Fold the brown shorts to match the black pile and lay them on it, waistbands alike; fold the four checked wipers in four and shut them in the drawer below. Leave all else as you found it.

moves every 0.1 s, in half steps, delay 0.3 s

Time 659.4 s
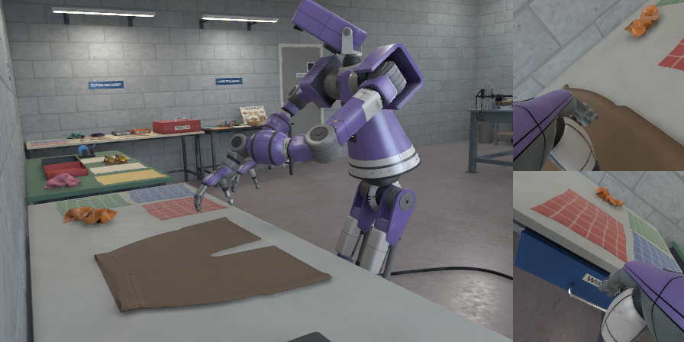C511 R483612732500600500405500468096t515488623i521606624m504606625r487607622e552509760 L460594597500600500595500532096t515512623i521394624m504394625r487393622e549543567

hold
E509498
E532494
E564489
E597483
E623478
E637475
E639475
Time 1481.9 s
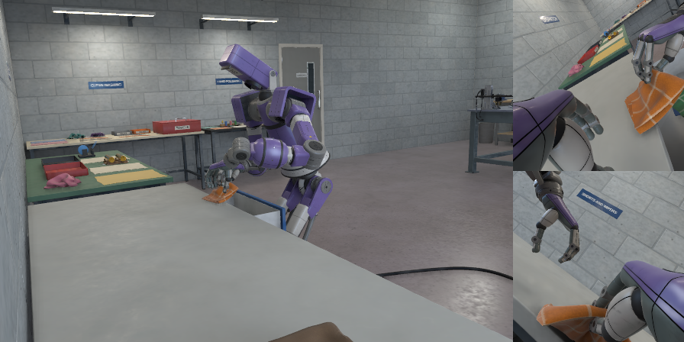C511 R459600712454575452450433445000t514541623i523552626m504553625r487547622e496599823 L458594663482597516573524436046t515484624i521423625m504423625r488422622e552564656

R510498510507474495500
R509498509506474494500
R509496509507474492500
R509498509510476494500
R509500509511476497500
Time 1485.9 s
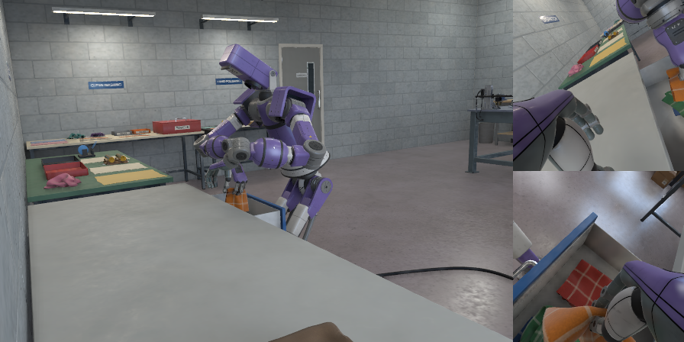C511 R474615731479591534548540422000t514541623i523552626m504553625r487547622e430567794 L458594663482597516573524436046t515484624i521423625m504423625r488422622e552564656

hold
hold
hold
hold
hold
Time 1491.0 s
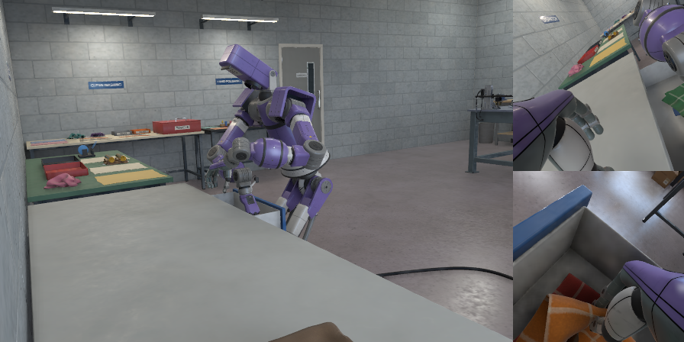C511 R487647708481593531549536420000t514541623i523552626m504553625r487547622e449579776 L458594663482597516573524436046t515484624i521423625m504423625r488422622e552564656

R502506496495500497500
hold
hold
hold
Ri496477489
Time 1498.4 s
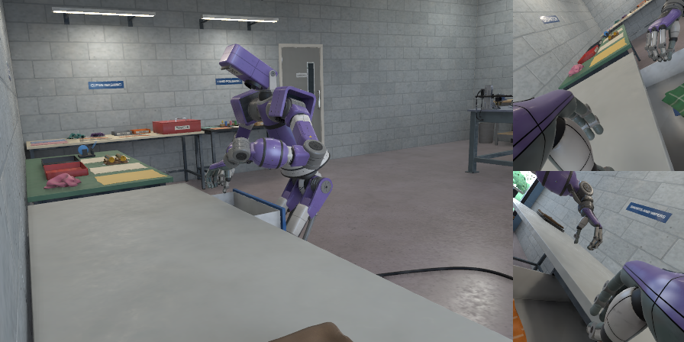C511 R457607747480584450471446421011t515534624i521560625m504560625r487561621e480571866 L458594663482597516573524436046t515484624i521423625m504423625r488422622e552564656

R478498540490524506500
R482500533491520504500i500499500
R487502523495514502500t500501500
R493502512497508501500 L500500500
hold
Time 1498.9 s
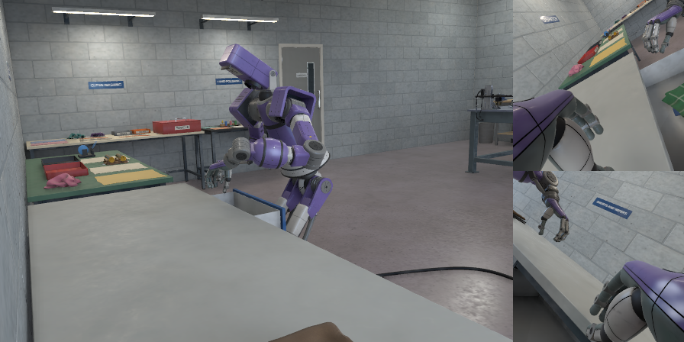C511 R450605759465578448457437435011t515533624i521560626m504559625r487560621e507570867 L458594663482597516573524436046t515484624i521423625m504423625r488422622e552564656

hold
hold
B496501500
B485503500
B469506500
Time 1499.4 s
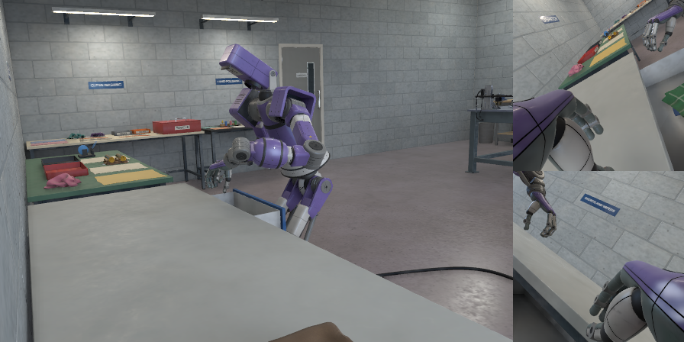C511 R449605761462576448454436439010t515534624i521559625m504559625r487560621e512570866 L458594663482597516573524436046t515484624i521423625m504423625r488422622e552564656

B455509500
B447511500
B448511500
B456509499
B468506499
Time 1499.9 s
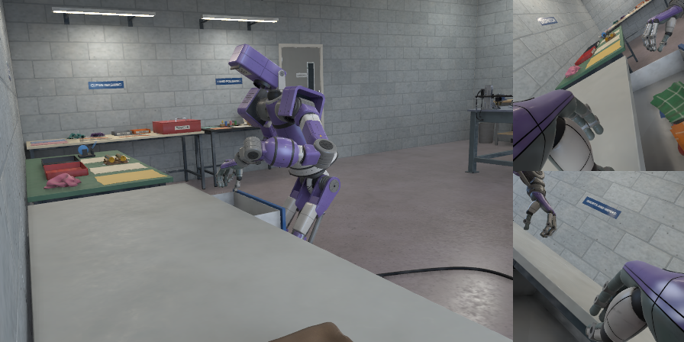C511 R466605767462576448454436439010t515534624i521559625m504559625r487560621e529570871 L476594669482597516573524436046t515484624i521423625m504423625r488422622e570564662

B483503500
hold
hold
hold
hold
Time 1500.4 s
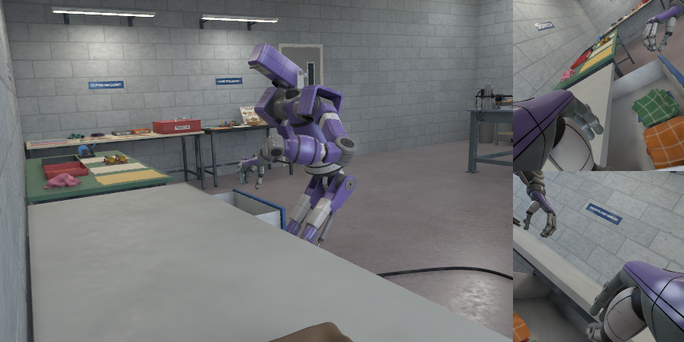C511 R481605771462576448454435439010t515534624i521559625m504559625r487560621e544570876 L491594674482597516573524436046t515484624i521423625m504423625r488422622e584564666

hold
hold
hold
R512502500500504500500t500498500i500502500m500502500r500502500
R524504497499506502500t500497500i500503500m500503500
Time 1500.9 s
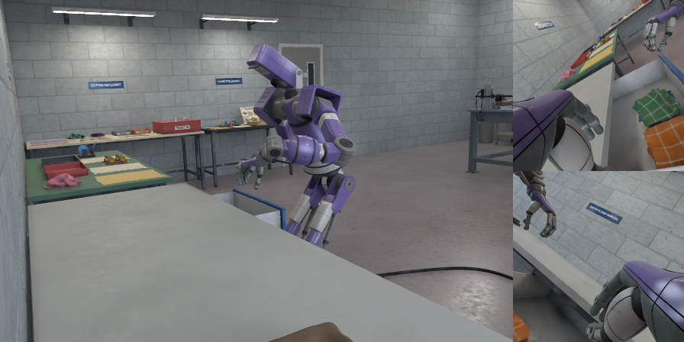C511 R480605771462576448454436439010t515534624i521559625m504559625r487560621e543570876 L490594673482597516573524436046t515484624i521423625m504423625r488422622e584564666

R534506496498510504500t500494500i500505500m500506500r500505500
R539510496498512504500i500504500
R527508497499508502500t500497500
R510504499
R502502501498500499500
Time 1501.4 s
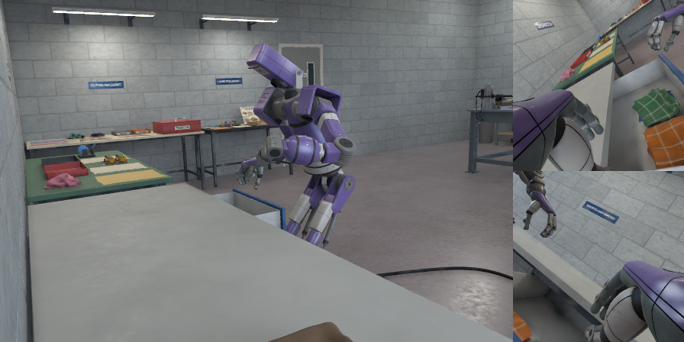C511 R487607770457575450451434443020t515529624i521564625m504565625r487565621e560570868 L490594673482597516573524436046t515484624i521423625m504423625r488422622e584564666

R502502501t500498500i500503500m500502500r500502500
R520508497499506502500t500496500i500505500m500504500r500505500
R535514494498512504500t500496500i500504500r500504500e588480434
R527510497499510502500e558484452
R509504500e516494488
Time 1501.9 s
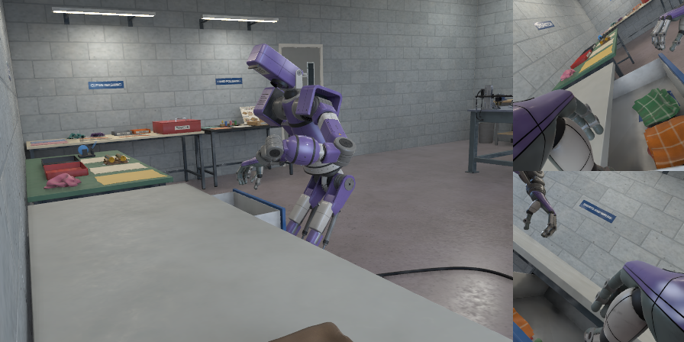C511 R489608770455574451450433445026t515527624i521568625m504568626r487568621e568568862 L490594673482597516573524436046t515484624i521423625m504423625r488422622e584564666

Re494500506
R500500500
Re495500509
hold
Re491502509
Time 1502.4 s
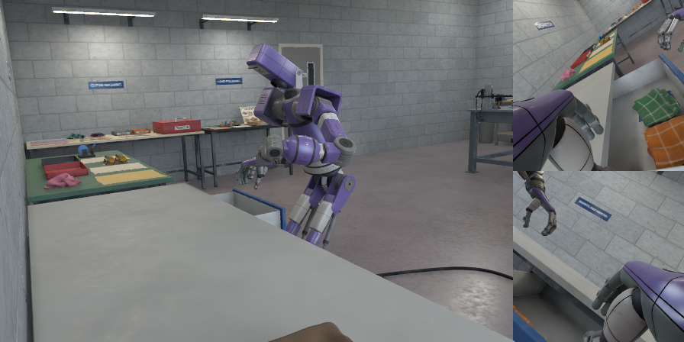C511 R493609770452574452448433448030t515524624i521570625m504570626r487570622e575566857 L490594673482597516573524436046t515484624i521423625m504423625r488422622e584564666

hold
Re491502509
hold
Re491500509
hold
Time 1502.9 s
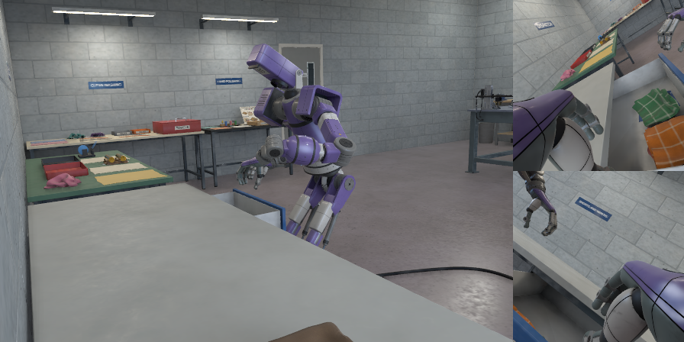C511 R493609770452574452448433448030t515524624i521570625m504570626r487570622e573567859 L490594673482597516573524436046t515484624i521423625m504423625r488422622e584564666

Re487502511
hold
Re481502517
R504502500499502502500t500496500i500503500m500504500r500504500
R517514498497508501500t500495500i500504500m500505500e479502518
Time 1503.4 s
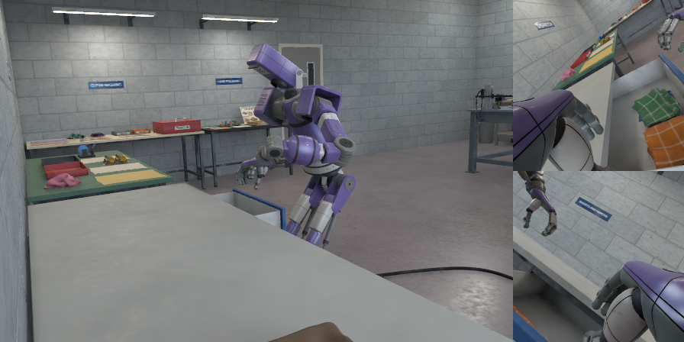C511 R493609770452574452448433448030t515524624i521570625m504570626r487570622e571567862 L490594673482597516573524436046t515484624i521423625m504423625r488422622e584564666

R527520497496512503500e480504512
R520512497i500502500e469506519
R506502497500504500500r500501500e449510527
Re434512532
R500502500500500500500e425514529
